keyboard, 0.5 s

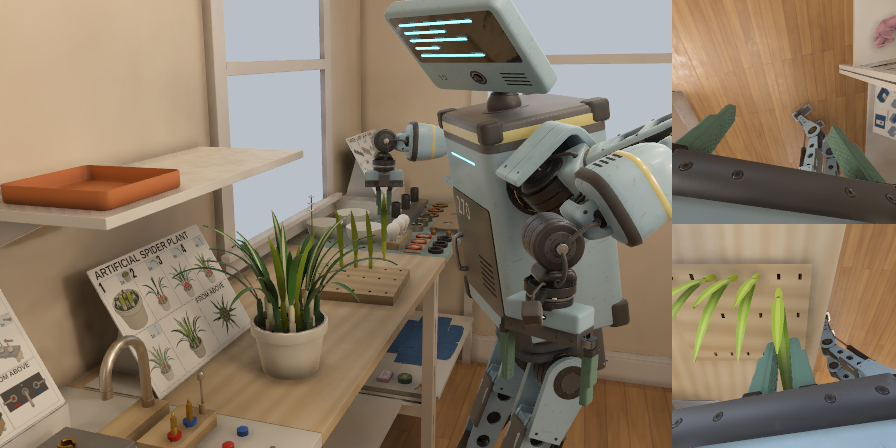R 136 454 1973, -1 100 -8, 100 0 -6, 15. L 292 459 886, 1 100 -2, -71 2 71, 110. Base. Camera 686, 0 24 97, 100 2 0

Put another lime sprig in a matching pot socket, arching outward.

R> a28 r73 s101 q45 x6
